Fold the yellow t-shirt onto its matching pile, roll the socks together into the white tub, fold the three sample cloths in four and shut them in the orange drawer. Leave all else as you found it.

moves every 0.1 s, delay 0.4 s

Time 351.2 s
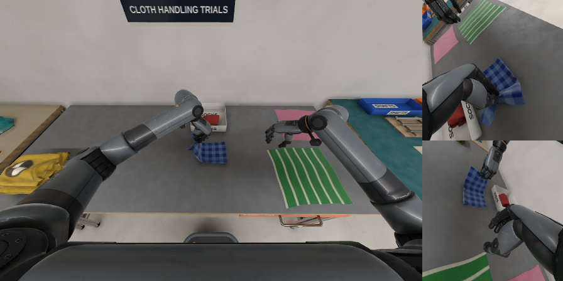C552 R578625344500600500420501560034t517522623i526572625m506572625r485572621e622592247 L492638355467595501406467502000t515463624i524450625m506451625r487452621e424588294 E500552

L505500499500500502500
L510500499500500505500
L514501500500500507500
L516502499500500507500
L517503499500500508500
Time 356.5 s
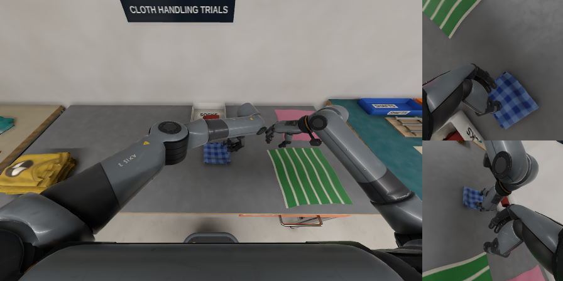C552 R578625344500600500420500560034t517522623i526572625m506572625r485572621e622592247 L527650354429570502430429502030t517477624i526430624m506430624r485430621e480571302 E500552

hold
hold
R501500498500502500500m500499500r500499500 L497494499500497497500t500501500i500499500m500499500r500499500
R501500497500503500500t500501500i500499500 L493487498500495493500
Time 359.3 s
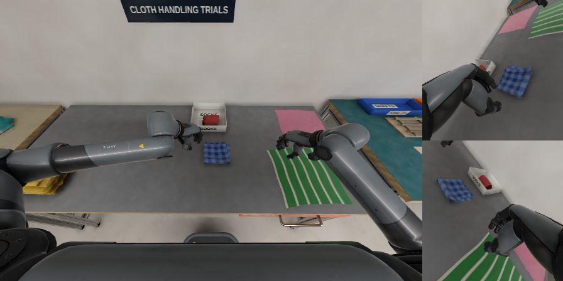C552 R585623331500600499459500591032t517523623i526571624m506571625r485571621e621594226 L487624339500600500445500416032t517478624i526429624m506429625r485429621e394567279 E500552

L501500500
R500500500
B500500499
B500500494
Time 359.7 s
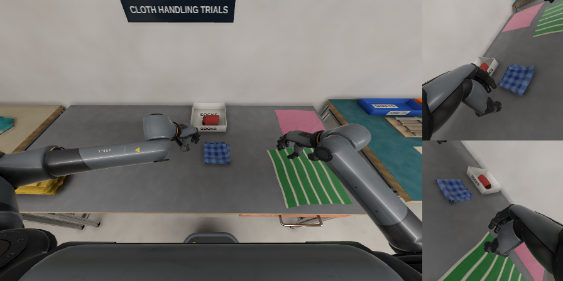C552 R585623330500600500460500592032t517523623i526571624m506571625r485571621e621594225 L485624338500600500448500415032t517478624i526429624m506429625r485429621e392566276 E500552

B500500488
L500500500 B500500480
B500500474
L501500500 B500500468
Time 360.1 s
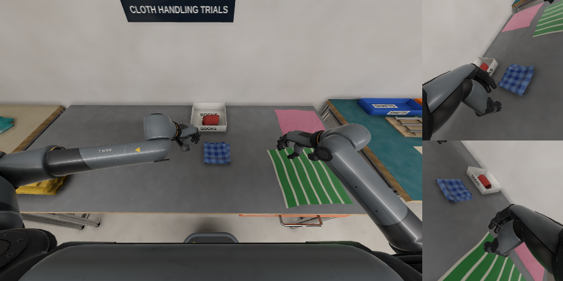C552 R585623331500600500460500592032t517523623i526571624m506571625r485571621e621594225 L485624338500600500448500415032t517478624i526429624m506429625r485429621e392566276 E500552

R501500499 B500500463
B500500457
B500500452
R501500500 B500500446
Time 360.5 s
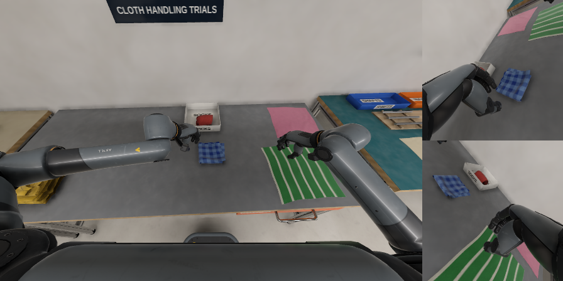C552 R585623331500600500460500592032t517523623i526571624m506571625r485571621e621594226 L485624338500600500448500415032t517478624i526429624m506429625r485429621e391566275 E500552

L501500500 B500500442
B500500437
B500500433
B500500429
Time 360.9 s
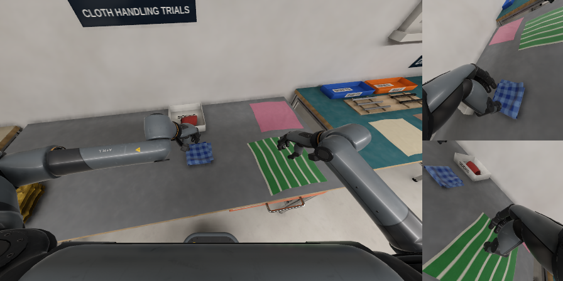C552 R585623330500600500460500592032t517523623i526571624m506571625r485571621e621594227 L486624338500600500448500415032t517478624i526429624m506429625r485429621e391566274 E500552

B500500425
B500500422
R501500499 B500500419
B500500417
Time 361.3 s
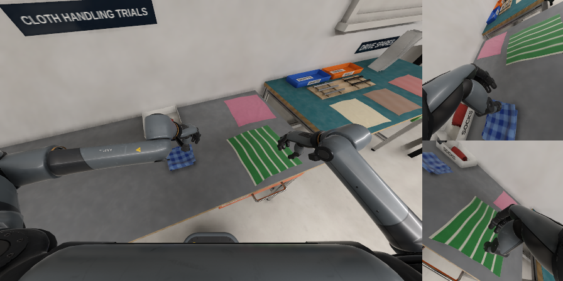C552 R585623330500600500460500592032t517523623i526571624m506571625r485571621e621594228 L486624338500600500448500415032t517478624i526429624m506429625r485429621e391566273 E500552

B500500415
L501499499 B500500414
B500500414
L500500500 B500500413
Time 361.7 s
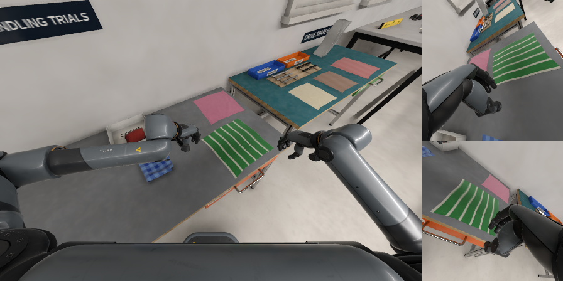C552 R586623330500600500460500592032t517523623i526571624m506571625r485571621e621594228 L486624338500600500448500415032t517478624i526429624m506429625r485429621e390566273 E500552

B500500413
B500500414
B500500416
B500500417
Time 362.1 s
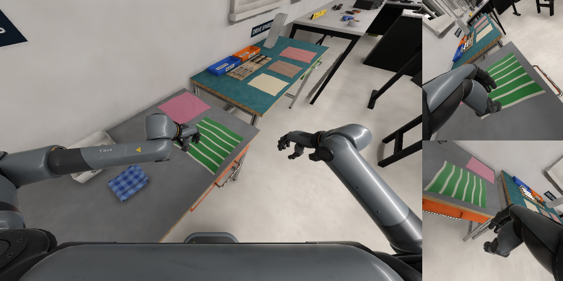C552 R586623330500600500460500592032t517523623i526571624m506571625r485571621e620594228 L486624338500600500448500415032t517478624i526429624m506429625r485429621e390566273 E500552

B499500419
B499500421
B500500425
B501500429
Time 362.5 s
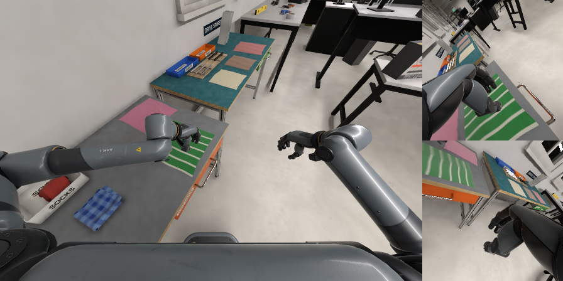C552 R586623330500600500460500592032t517523623i526571624m506571625r485571621e620594228 L486624338500600500448500415032t517478624i526429624m506429625r485429621e390566273 E500552

B500500433
B500500437
R499499500 B500500442
B500500447
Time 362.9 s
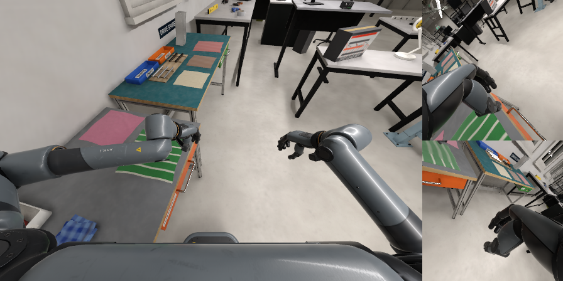C552 R586623330500600500460500592032t517523623i526571624m506571625r485571621e620594228 L486624338500600500448500415032t517478624i526429624m506429625r485429621e390566274 E500552

B500500452
R499500500 L499500500 B500500457
B500500463
B500500469
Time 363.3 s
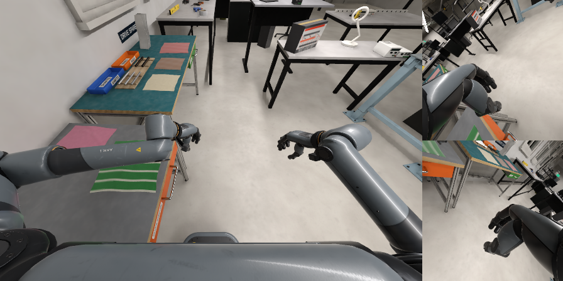C552 R585623330500600500460500592032t517523623i526571624m506571625r485571621e620594227 L486624338500600500448500415032t517478624i526429624m506429625r485429621e391566274 E500552

B500500476
L499500500 B500500482
R499500501 L498500500 B500500488
hold
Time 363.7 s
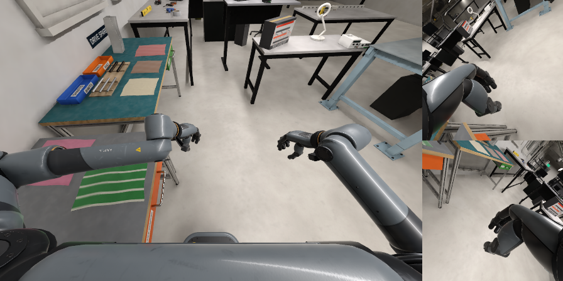C552 R585623330500600500460500592032t517523623i526571624m506571625r485571621e621594226 L486624338500600500448500415032t517478624i526429624m506429625r485429621e391566275 E500552

B504500499
B512500501
B524500501
B535500501
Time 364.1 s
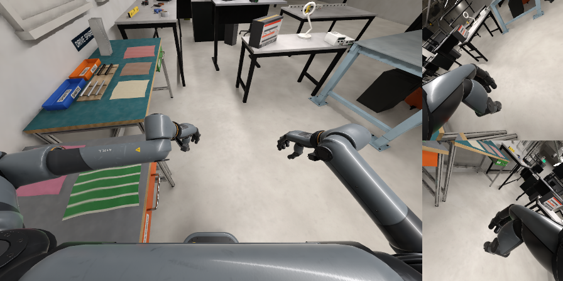C552 R585623331500600500460500592032t517523623i526571624m506571625r485571621e621594225 L485624338500600500448500415032t517478624i526429624m506429625r485429621e392566276 E500552

L500502504 B545500501
B553500502
B559500502
B563500502
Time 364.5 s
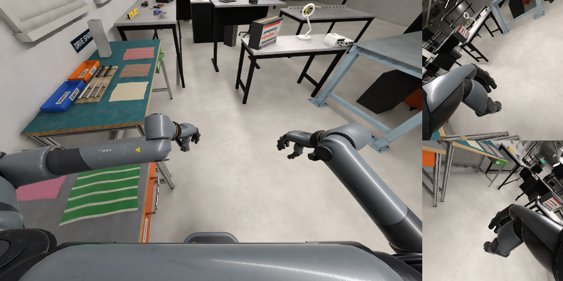C552 R585623331500600500460500592032t517523623i526571624m506571625r485571621e621594225 L485624339500600501448501415032t517478624i526429624m506429625r485429621e392566276 E500552

B566500502
B567500502
B565500502
B561500501
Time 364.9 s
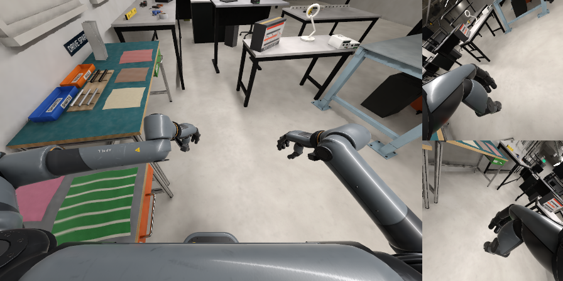C552 R585623331500600500460500592032t517523623i526571624m506571625r485571621e621594222 L485624338500600500448500415032t517478624i526429624m506429625r485429621e392566273 E500552

B554500501
B546500501
B537500501
B527500500
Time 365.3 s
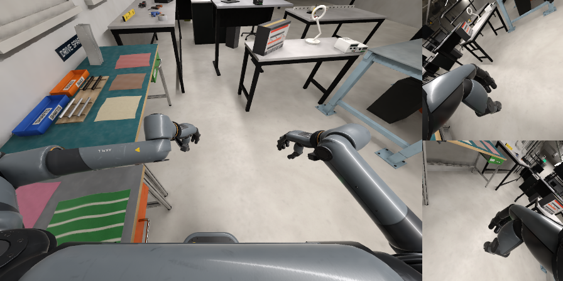C553 R585623330500600499460500592032t517523623i526571624m506571625r485571621e621594221 L485625338500600500448500415032t517478624i526429624m506429625r485429621e392566272 E500552

B516500500
B505500501
B500500504
B499500510
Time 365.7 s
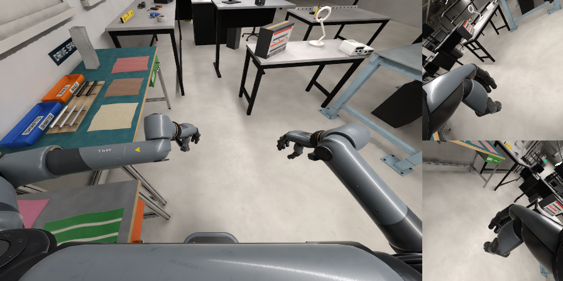C553 R585623330500600499460501592032t517523623i526571624m506571625r485571621e621594223 L485625338500600500448500415032t517478624i526429624m506429625r485429621e392566274 E500552

B500500518
B500500525
R498500502 B500500531
L499500500 B500500537
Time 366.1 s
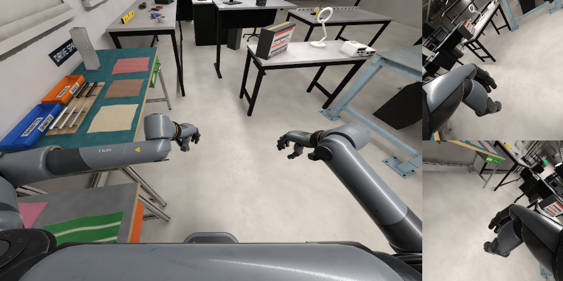C552 R585623331500600500460500592032t517523623i526571624m506571625r485571621e621594225 L485624338500600500448500415032t517478624i526429624m506429625r485429621e392566277 E500552

B500500543
B500500548
L499500500 B500500553
B500500558
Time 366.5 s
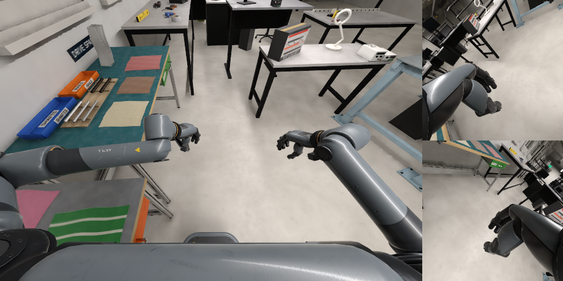C552 R585623331500600500460500592032t517523623i526571624m506571625r485571621e621594223 L485624338500600500448500415032t517478624i526429624m506429625r485429621e393566277 E500552

B500500563
R499500500 B500500567
B500500571
B500500575
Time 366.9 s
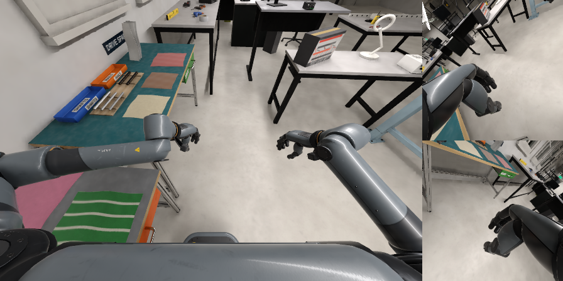C552 R585623331500600500460500592032t517523623i526571624m506571625r485571621e621594223 L485624338500600500448500415032t517478624i526429624m506429625r485429621e393566279 E500552

B500500578
B500500581
L499500499 B500500583
B500500585
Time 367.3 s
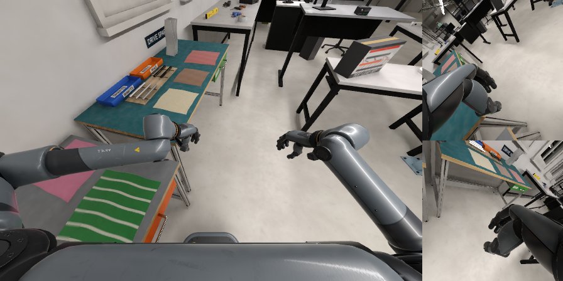C552 R585623331500600500460500592032t517523623i526571624m506571625r485571621e621594222 L485624338500600500448500415032t517478624i526429624m506429625r485429621e393566279 E500552

B500500586
B500500586
B500500587
B500500586
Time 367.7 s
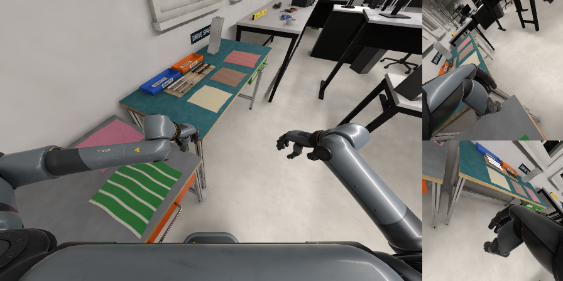C552 R585623331500600500460500592032t517523623i526571624m506571625r485571621e621594222 L485624338500600500448500415032t517478624i526429624m506429625r485429621e393566279 E500552

B500500585
B500500584
B500500582
B500500580
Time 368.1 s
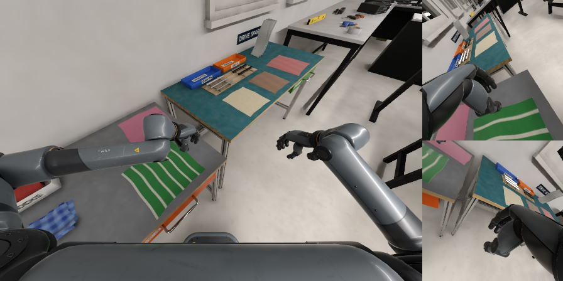C552 R585623331500600500460500592032t517523623i526571624m506571625r485571621e621594222 L485624338500600500448500415032t517478624i526429624m506429625r485429621e393566279 E500552

B500500576
B500500573
B500500569
B500500565
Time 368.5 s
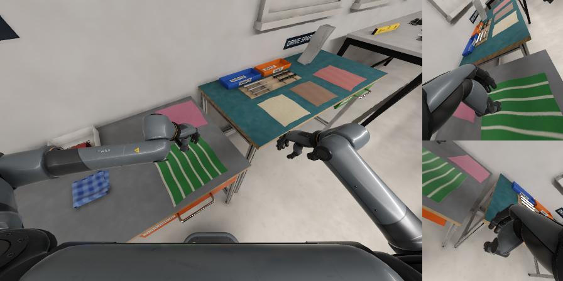C552 R585623331500600500460500592032t517523623i526571624m506571625r485571621e621594222 L485624338500600500448500415032t517478624i526429624m506429625r485429621e393566279 E500552

B500500561
L501500500 B500500555
B500500550
B500500544
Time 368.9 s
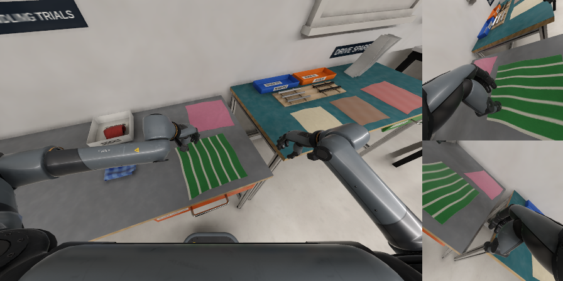C552 R585623331500600500460500592032t517523623i526571624m506571625r485571621e621594223 L485624338500600500448500415032t517478624i526429624m506429625r485429621e393566279 E500552

B500500539
R501500499 B500500533
B500500526
L501499500 B500500520
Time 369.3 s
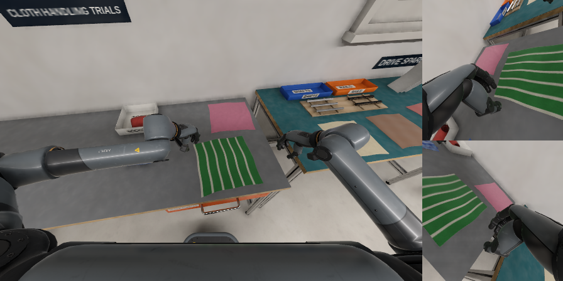C552 R585623331500600500460500592032t517523623i526571624m506571625r485571621e621594224 L485624338500600500448500415032t517478624i526429624m506429625r485429621e393566278 E500552

B500500514
R501500500 L501500500 B500500507
hold
hold
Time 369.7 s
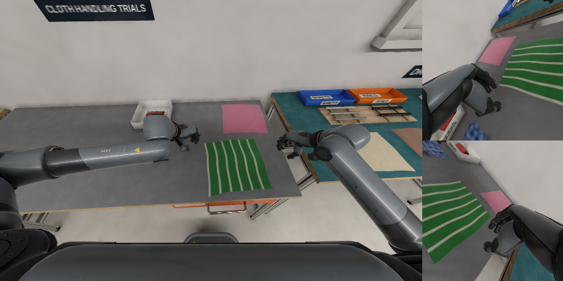C552 R585623331500600500460500592032t517523623i526571624m506571625r485571621e621594224 L485624338500600500448500415032t517478624i526429624m506429625r485429621e392566277 E500552

hold
R498504496500502500500i500499500 L505504494500497500500t500499500 B500500500
R496509492500504500500 L511509487500494500500
R495513489500505500500 L515513482500492500500
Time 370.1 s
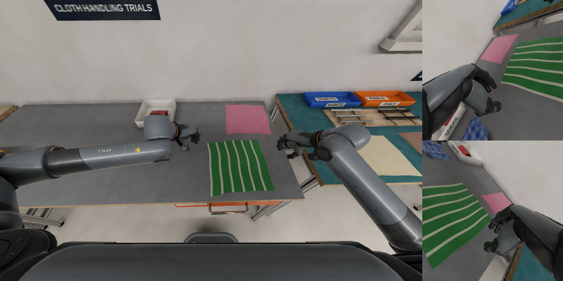C552 R585623331500600500460500592032t517523623i526571624m506571625r485571621e621594225 L485624338500600500448500415032t517478624i526429624m506429625r485429621e392566276 E500552

R494514488500505500500 L516514480500491500500
R494516488500505500500 L517516479500490500500
R493517488500506500500 L518517479500490500500
R493518487500506500500 L519518478500490500500
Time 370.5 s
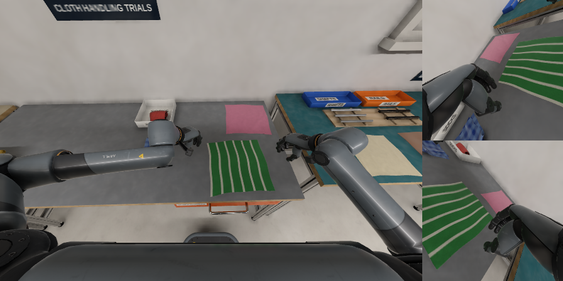C552 R584626329500600500464500593032t517523623i526570624m506571625r485571621e620595223 L488627334500600500453500412031t517477624i526429624m506429625r485429621e393569276 E500552

R493518486500506500500 L518519478500489500500
R494518487500506499500 L518519479500490500500
R494519488500506499500 L517519480500490500500
R494519488500506500500 L515519481500491500500
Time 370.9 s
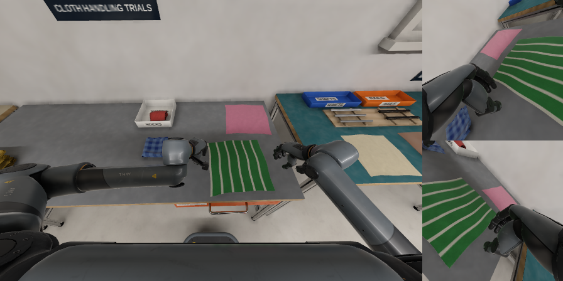C552 R581633323500600500472500596032t517523623i526570624m506571625r485571621e616597217 L496634325500600500466500406031t517477624i526429624m506429625r485429621e399581278 E500552

R494518488500505500500 L514519483500492500500
R494517490500504500500 L512518485500493500500e517516498
R495517491500504500500 L511517486500493500500e516514497
R496515492500504500500 L509517488500493500500e514513496
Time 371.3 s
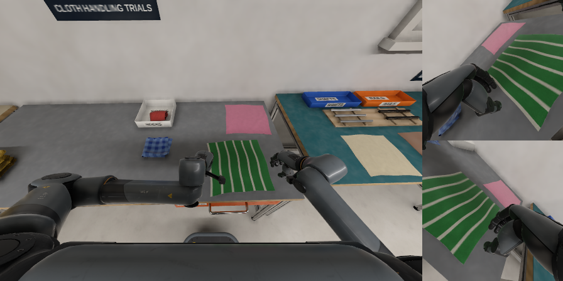C552 R579641318500600500480500598032t517523623i526570624m506571625r485571621e611600210 L504642316500600500481500402031t517477624i526429624m506429625r485429621e408593277 E500552

R495514492500504500500 L508516490500494500500
R496513493500503500500 L507514491500496500500
R497511494500502500500 L506512493500497500500
R498509496500502500500 L504511494500497500500
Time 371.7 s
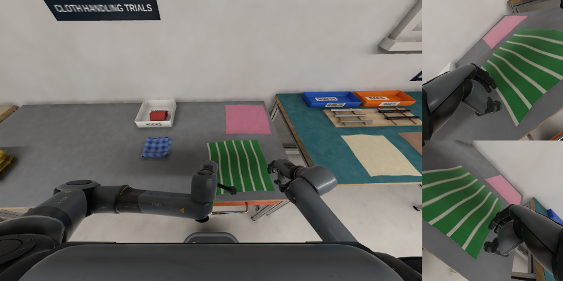C552 R576648314500600500487500599032t517523623i526570624m506571625r485571621e605602204 L509650310500600500492500400031t517477624i526429624m506429625r485429621e415601276 E500552

R498508497 L503508496500497500500
R498505498 L502505498
hold
R500500500 L500500500
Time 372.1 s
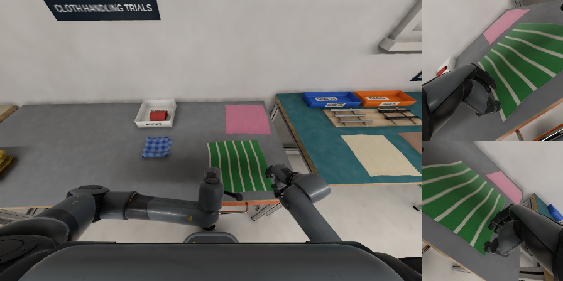C552 R575653311500600500491500600032t517523623i526570624m506571625r485571621e601604200 L512655306500600500499500400031t517477624i526429624m506429625r485429621e420605274 E500552

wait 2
R500502501 L500502499
R500504502 L500504498
R500505502 L501505497
R500505502501501500500 L501505496
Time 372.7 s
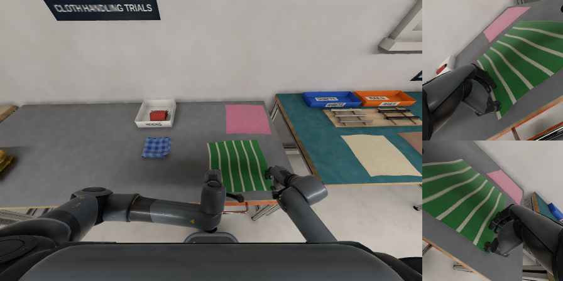C552 R574655310500600500492500600032t517523623i526570624m506571625r485571621e599604199 L512657305500600500501500400031t517477624i526429624m506429625r485429621e422607273 E500552

R500505502 L501505496
R500504502 L501504497500500499500
R500502501
L500501500
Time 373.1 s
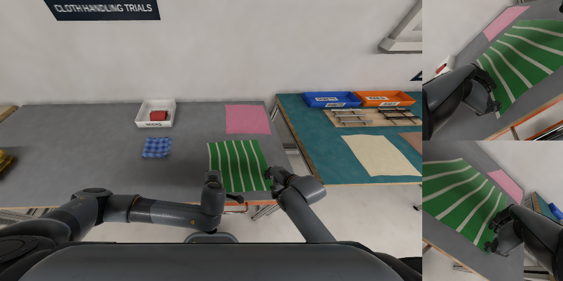C552 R574657311500600500492500600032t517523623i526570624m506571625r485571621e599605200 L512659305500600500501500400031t517477624i526429624m506429625r485429621e422607272 E500552

hold
R500500500
L500500500
R500503500 L500503500
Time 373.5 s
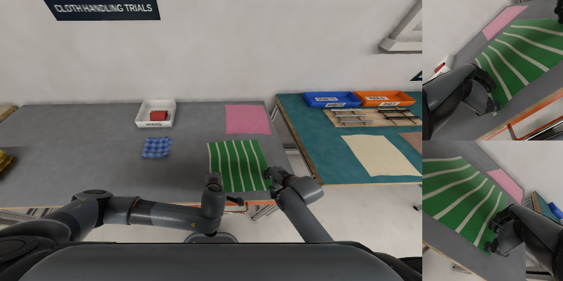C552 R574658312500600501493499600032t517523623i526570624m506571625r485571621e598605200 L513660303501600500501500400031t517477624i526429624m506429625r485429621e422608272 E500552

R500505500 L500505500
R500506500 L500506500
R500506500 L500506500
R500506500 L500506500
R500507500
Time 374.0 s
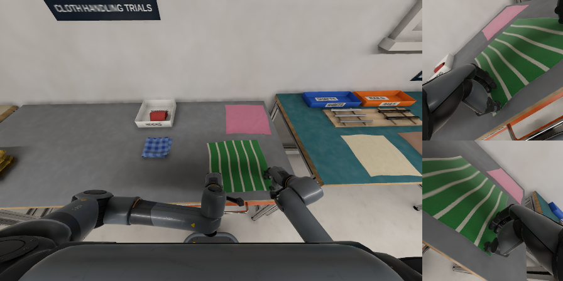C552 R575659312500600501493499600032t517523623i526570624m506571625r485571621e598605200 L513661303500600500501500400031t517477624i526429624m506429625r485429621e422608271 E500552

Lt501501500m500501500
R500505500 L499504501
hold
R500504499
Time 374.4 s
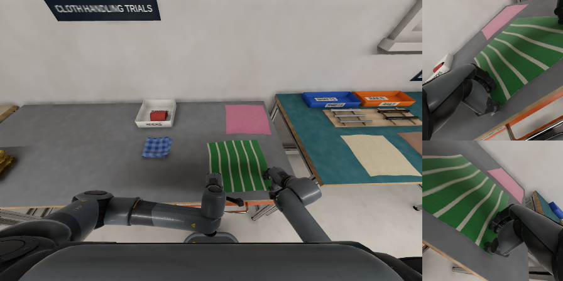C552 R575661312500600501493499600031t517523623i526570624m506571625r485571621e598606201 L513662304501600500501500400030t516476623i526429624m506429624r485429621e423608272 E500552

Rt500502500 L499503500t501501501
R500503500i500501500 Li500499500r500502500
Lt501496500i500501500m500501500r500505500
Rt501501501i500501501 L500503500t501492499i500504500m500502500
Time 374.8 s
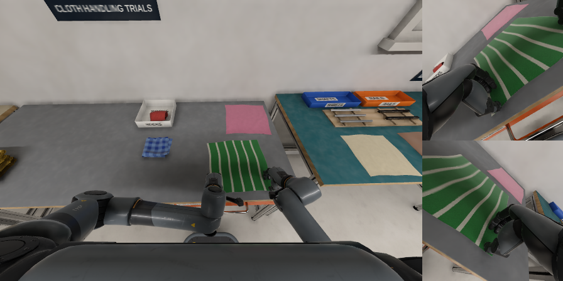C552 R575661312500600501493499600031t517522623i526570624m506570624r485571621e598606201 L513662304501600500501500400031t516477623i526429624m506430624r485429621e423608271 E500552

Lt501493499r500504500
Lt500496499i500502500m500502500r500503500
Ri500501500 Li500501500r500503500
Lt500501500
Rt501505500i500496500m500497500r500497500 Lt500499500i500501500m500501500
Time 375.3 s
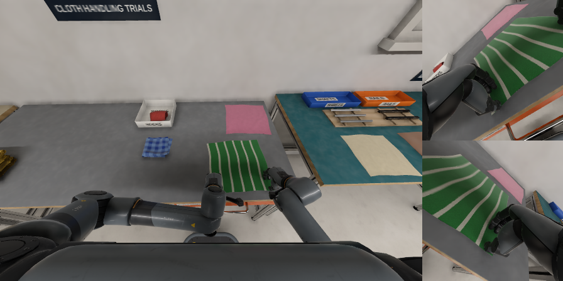C552 R574661312500600501493499600031t516523624i526570625m506570625r485571621e598606201 L513662304501600500501500400025t517473623i526431624m506431624r486434621e423608271 E500552

Rt500507500i499494500m500495500r500495500 L500503501t501487497i499507498m500505499
R500504501i499493500m500495500 L500503502t503475491i499514496m500508498
R500503502t500507500i499493500m500495500r500495500 Lt504469487i499518494m500510497r500501500
R501503502t501507499i499493499m500495500r500495500 L500502503i499514495m500509497r500503500
R501504502t501507499i499493499m500495500r500495500 L499502503i499514495r500504500
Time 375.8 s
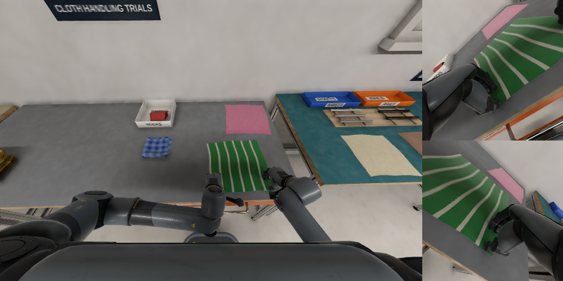C552 R574660312500600501493499600030t517523624i526570625m506570625r485570621e598606201 L513662304501600500501500400022t517471623i525433624m506433624r486437621e423608271 E500552

R500503502t500506500i499494500m500495500r500495500 L499503503t502481490i499515495m500505499r500504500
R500503502t500505500i500495500m500495500r500495500 L499503503t503480490i499516494m500505499r500503500
R500503503t500505500i500495500m500495500r500495500 L499503503i499517494m500505499r500503500
Rt500506500i499494500m500494500r500495500 L499503503500500501500t503479489i499518494m500505499
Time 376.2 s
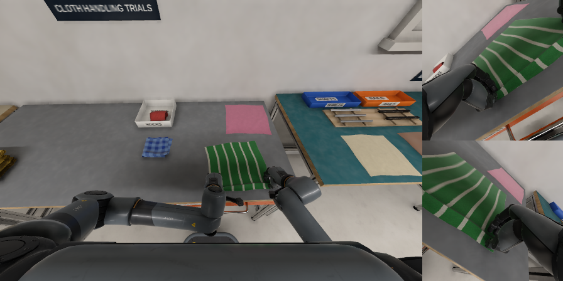C552 R574660313500600500493500600015t517531624i525561625m506563625r486564621e598606202 L513663304501600500501500400000t518455619i525440622m506442621r486438621e423608271 E500552

R500504502t500506500i499495500m500494500r500495500 L499503503t503478489m500505498r500502500
R501504502t500502499i499494498m500494499r500495500 L500504503i498519493m500506498r500502500
R501504502m500493499r500495500 L500504503t503476488r500502500
R501504503t501513496i499494498m500496498r501494500 L499504503t503476487i498520492m500505498r500502500
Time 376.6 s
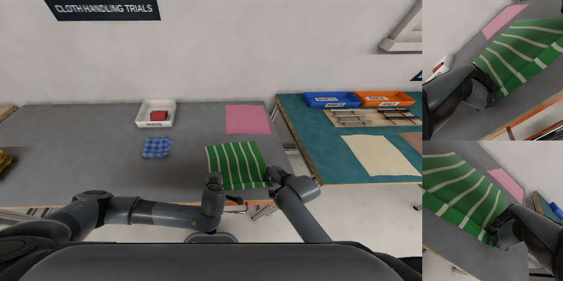C552 R574661314500600501493499600003t517537624i524554625m506557625r486558621e598607203 L513663305501600500501500400000t518455619i525440623m506445622r486442621e423608272 E500552

Rt503529490i499488495m500494496 L499504503t503475487r500502500
R500504501t506541481i498481491m500491494 L499503502m500505498r500502500
Rt506542478i498478488m500488493 Li498521491
Lt504475486r500501500
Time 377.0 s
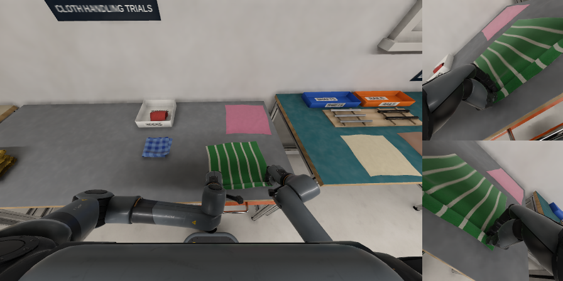C552 R574660315500600501493499600000t516535625i524549624m506552626r487552621e598607204 L513663306501600501501501400000t518455620i525441624m506448621r487445621e423608272 E500552

Ri498478489 Lm500505498r500501500
R501503500
hold
Lt504474486i498522491
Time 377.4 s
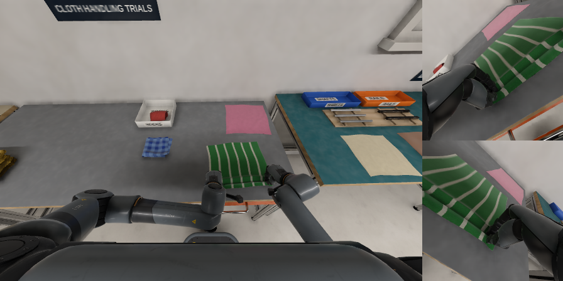C552 R574660315500600501493499600000t516538624i524550625m506553625r487547621e598607204 L513662307501600501500501400000t517454620i525441624m506449622r487447621e423608272 E500552

hold
R501502500 L499503501r500501500
R501497500499500500500 L499498501i498523490m500505497
R501491500498500500500 L499491501498500501500t504473485r500501500
